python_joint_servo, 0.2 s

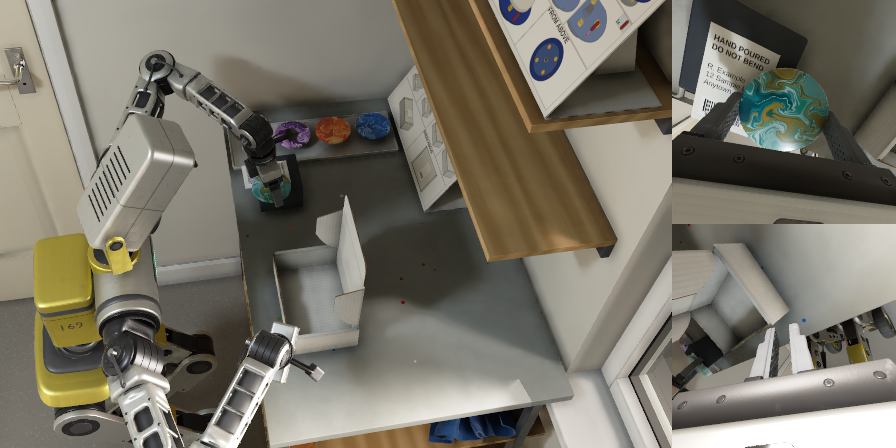R joints 125 81 -105 131 -69 73 -100, 350 -221 940, 25 41 -87, -42 -77 -48, 14. L joints 126 60 -116 119 -81 84 -116, 403 258 903, 16 4 -99, 17 -99 -1, 93. Torso joints 274. Base. Camera 197 -1030 2433, 17 59 -79, 97 -23 4
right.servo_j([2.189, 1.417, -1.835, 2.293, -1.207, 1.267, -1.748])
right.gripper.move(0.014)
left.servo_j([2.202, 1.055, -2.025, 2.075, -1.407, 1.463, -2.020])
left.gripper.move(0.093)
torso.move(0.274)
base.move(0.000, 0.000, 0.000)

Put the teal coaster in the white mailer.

right.servo_j([2.189, 1.418, -1.835, 2.292, -1.205, 1.267, -1.750])
left.servo_j([2.175, 0.851, -1.984, 2.059, -1.354, 1.404, -1.850])
left.gripper.move(0.080)
